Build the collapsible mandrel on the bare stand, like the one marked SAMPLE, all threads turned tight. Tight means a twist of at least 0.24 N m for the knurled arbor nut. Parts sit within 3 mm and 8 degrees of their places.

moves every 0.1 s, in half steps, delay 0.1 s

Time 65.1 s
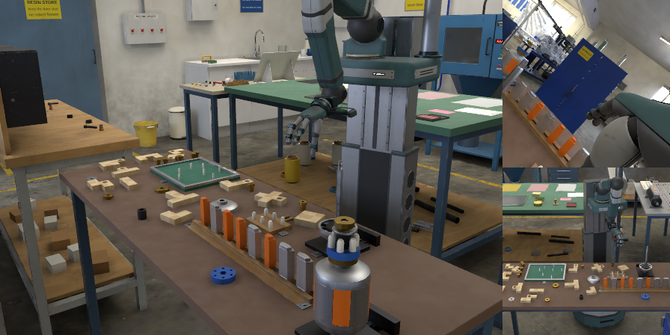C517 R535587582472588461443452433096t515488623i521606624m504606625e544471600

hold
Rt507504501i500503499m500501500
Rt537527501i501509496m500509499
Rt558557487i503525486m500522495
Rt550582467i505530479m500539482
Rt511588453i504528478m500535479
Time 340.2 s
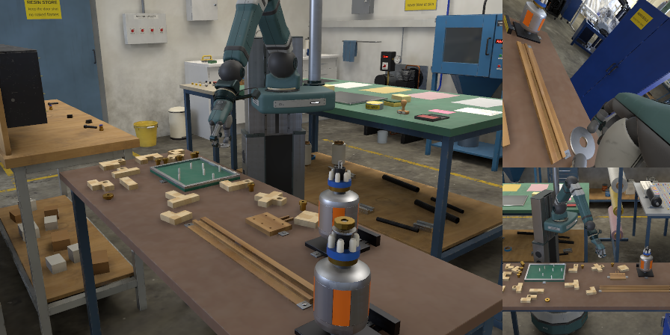C517 R479587586500600498464498407021t517521607i517571607m507544565e508473675

R609474423498478499500
R609474423498478499500
R608474425500480500500
R608478425500480500500
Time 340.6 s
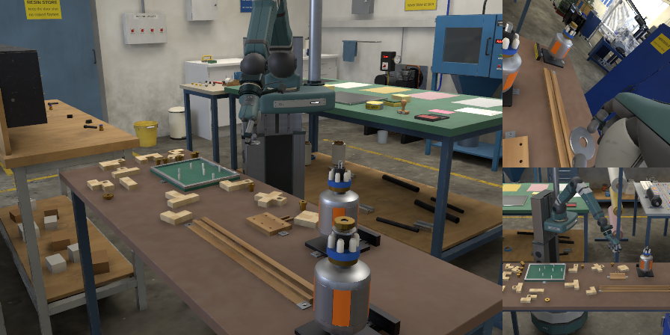C517 R501581570500600498480498402021t517521607i517571607m507544565e516475670

R609478423498480499500
R610478426498482499500
R610480426498482499500
R608484425498482499500
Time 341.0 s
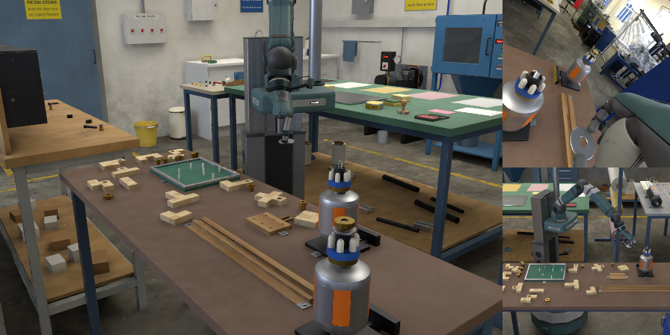C517 R523576554501600499494499400021t517521607i517571607m507544565e524481662

R607488426498484499500
R602492430498486499500
R583500442498488499500
R563508457498492499500
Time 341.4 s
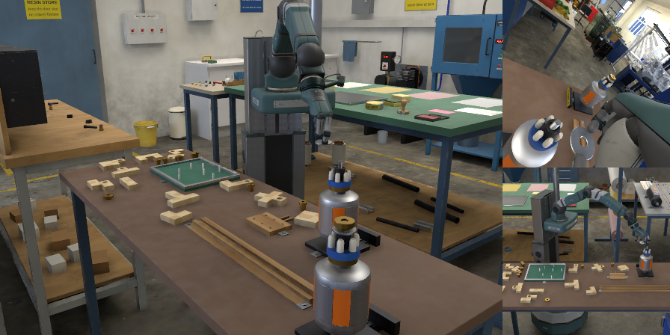C517 R545574538501600499506499400021t517521607i517571607m507544565e532493653

R541514473498494499500
R522516486
R509514494
R503512500
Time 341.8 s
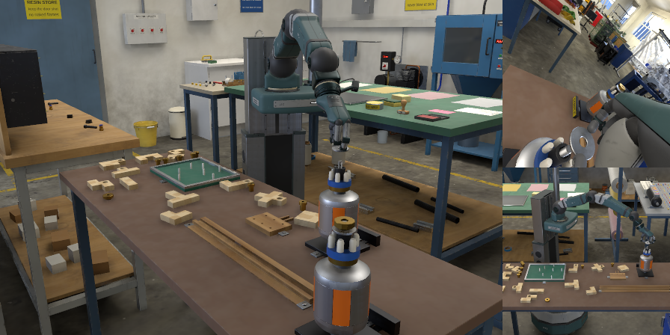C517 R552577533501600498509498400021t517521607i517571607m507544565e536503648

R500506500
R500502500
Rt500504499m500501499
hold
R500502500
R499512502499498502500
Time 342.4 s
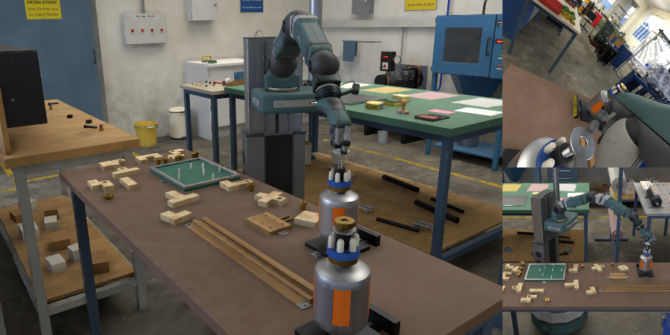C517 R552578533501600498509498400021t516521607i517571607m507544564e536504648

R499522502
R499522502497498500500
R500520500
R500516500
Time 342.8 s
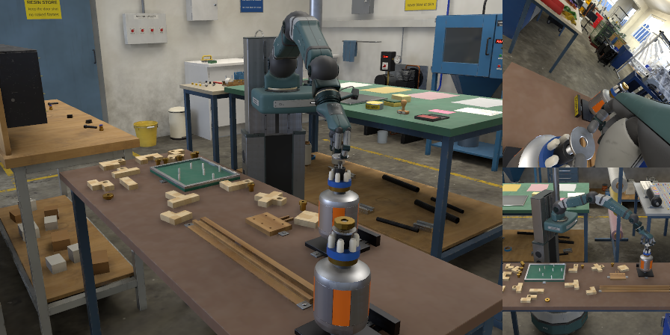C517 R552582533501600497510497401021t516522607i517571607m507544564e536504647

R500516500
R500518500
R500520500
R500516500
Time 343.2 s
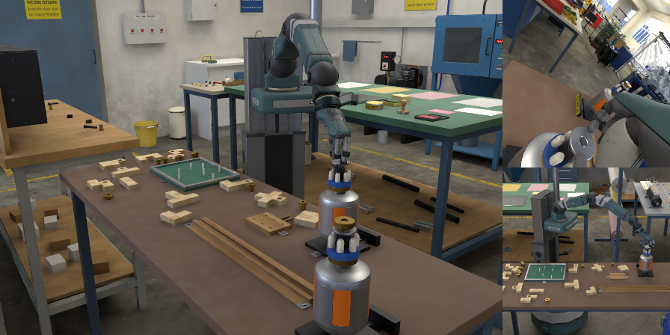C517 R552586533500600496510496401021t516522607i517571607m507544564e536506647

R500510500
R499506502
hold
hold
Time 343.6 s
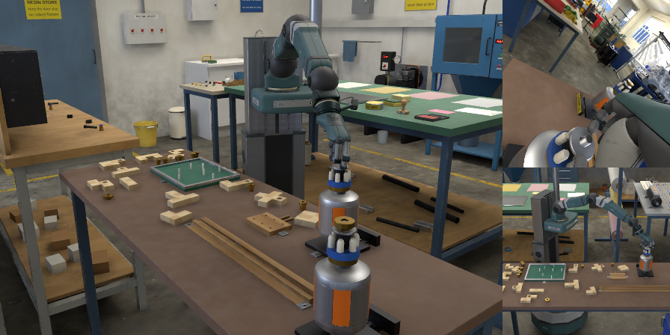C517 R552588533501600496510496401021t516522607i517571607m507544564e536507646

hold
Rt500502500i501498500
Rt500501500i500500501
Rt500498500i500502500
Rt499495500i499505500
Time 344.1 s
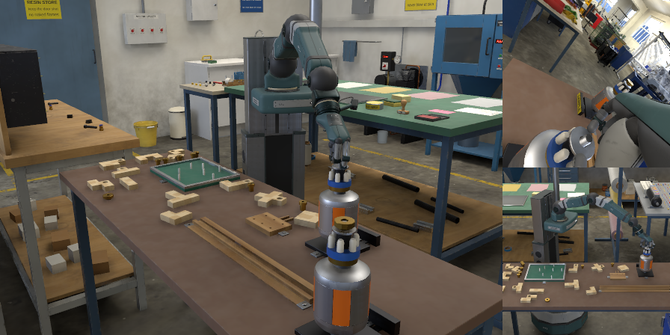C517 R552588533501600496510496401021t516522607i517571608m507544564e536507646

Rt498491503i498509502m500499503
Rt499493503i498508503m500499506
Ri499504502m500499507
Rm500500506
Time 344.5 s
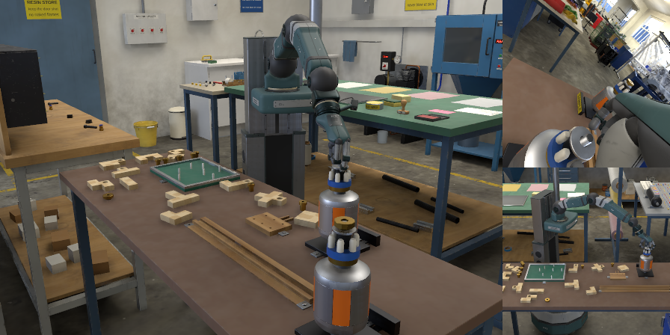C517 R552588533500600496510496401033t515513609i515580610m507543568e536507646

R500490500m500500504
R500476500
R500458500m500500502
R500442500
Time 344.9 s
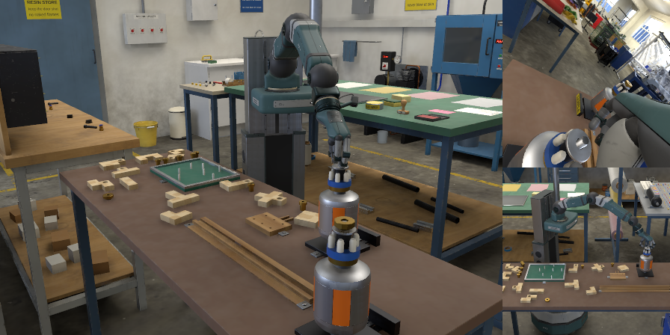C517 R552585533500600496510496401034t515513610i515580610m507543573e536506647

R500442500
R500454500
R500472500
hold
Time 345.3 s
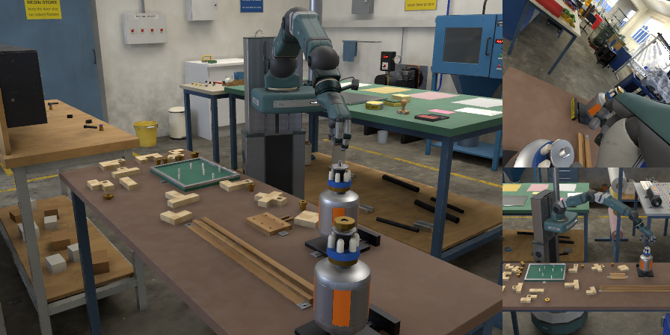C517 R552574533501600496510496401034t515513610i515580610m507543574e536501649

hold
hold
Rt500500501i500501502
Rt501496507i500507509m499501512
Rt501488512i502516513m498512532
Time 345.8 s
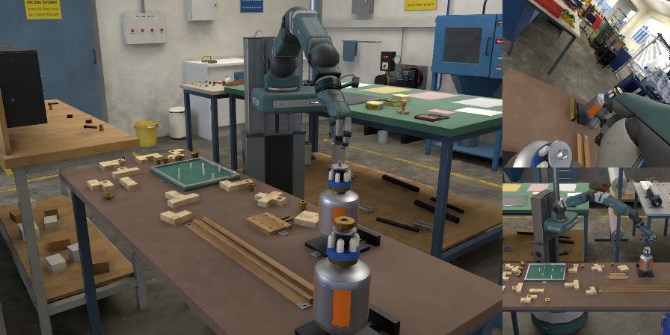C517 R552574533500600496510496401034t515513610i515581612m506543575e536501649

Rt500481512i504519511m498540546
Rt499480507i505516505m499559537
Rt501488502i504506502m500543519
Rt500495500i503503500m500524503
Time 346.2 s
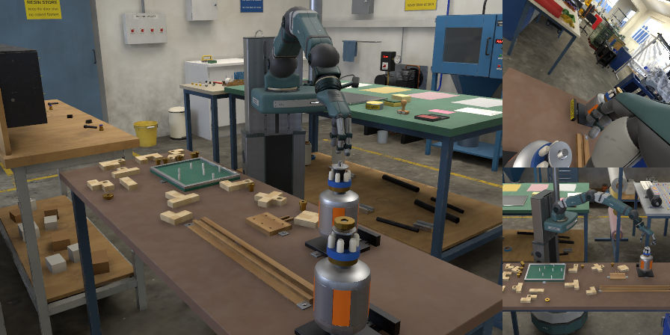C517 R552574533500600496510496401090t515491624i519604624m504589625e536501649

Rt500498499m500511499
hold
hold
Rm500502500 B502500504
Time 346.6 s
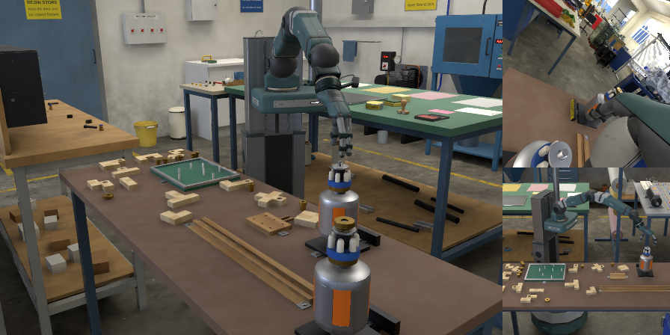C517 R552574533500600496510496401096t516488623i521606624m504605625e536501649

B507500515
B515500532
R504502498 B523501549
R504502498 B529502561
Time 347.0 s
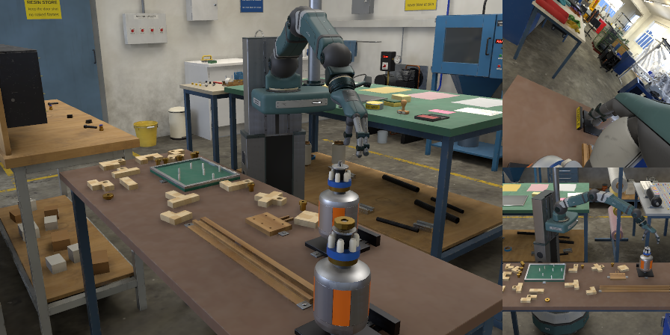C517 R565573531501600496516496401096t516488623i521606624m504607625e541501646

R503500500 B533502568
B534502569
R500500500 B533502568
B530502563
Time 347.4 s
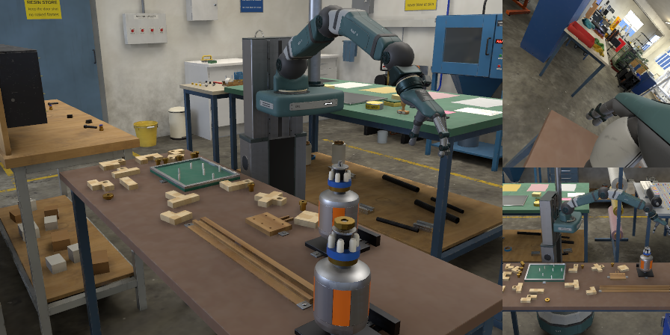C517 R611574530502600497536496407096t516488623i521606624m504607625e562501638

B525501552
B518501538
R496498499 B511501522
hold
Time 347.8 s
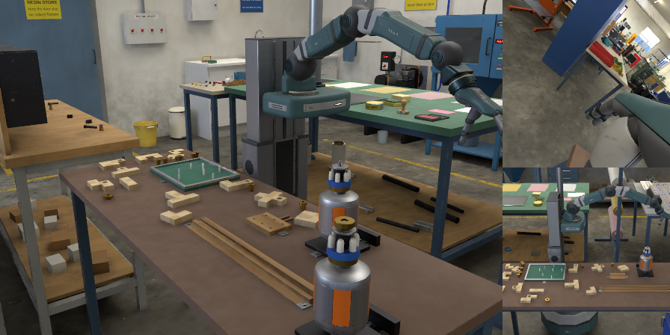C517 R642574535502600497549497413096t516488623i521606624m504607625e581501635

R496498499500500500500
hold
hold
hold
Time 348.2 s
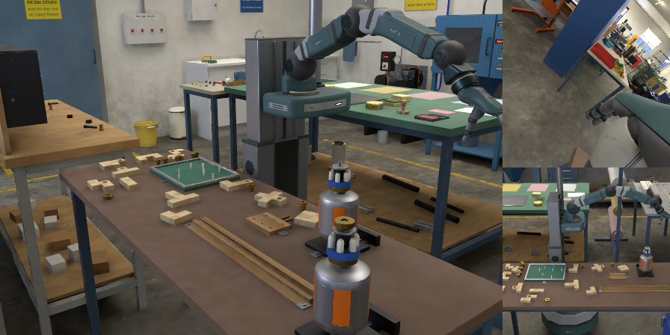C517 R643573535502600497549497413096t516488623i521606624m504607625e582501635

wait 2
B500500500
hold
Rt499502501i500499500m500499500
R487502505500502500500t499518502i500488501m500488500
R466506513500504500500i500488501
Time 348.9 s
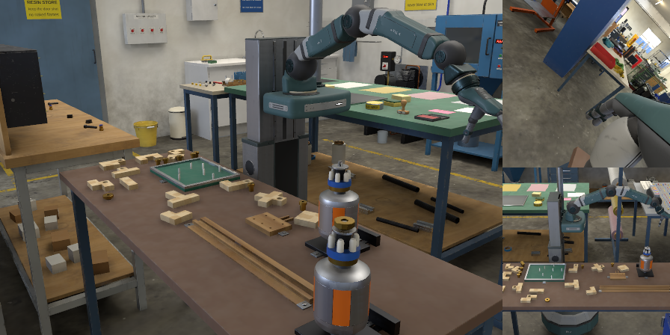C517 R643574535502600497549497413096t516488623i521605625m504606625e582501635

R438510522500506500500i500490500m500488500
R409514531500510500500t500509499i500491499m500488500
R390516537500512500500t500510500i500490500m500488500
R382518541502514501500t500505500i500489500m500488500
